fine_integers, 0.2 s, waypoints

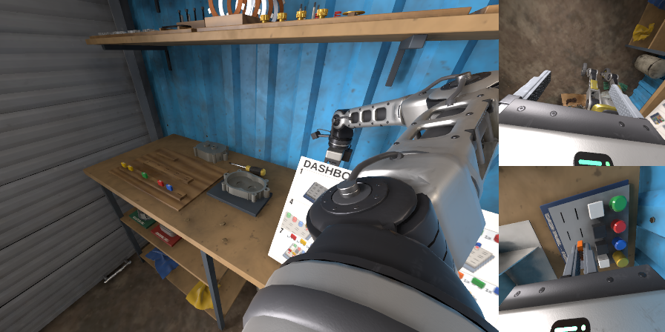R 130 -699 121, 0 0 -100, -2 -100 0, 8. L 340 301 354, 0 0 -100, 0 -100 0, 110. Base. Head -58 32. Camera 87 -76 506, 45 -72 -53, -85 -53 0
13027,-69877,12103,-31387,357,9,793,33962,30058,35418,31413,5,3,11000,0,0,0,-10129,5590

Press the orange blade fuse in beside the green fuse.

13635,-69865,8631,-31409,114,21,0,33961,30052,35420,31414,4,1,11000,-10,0,1,-10108,5590
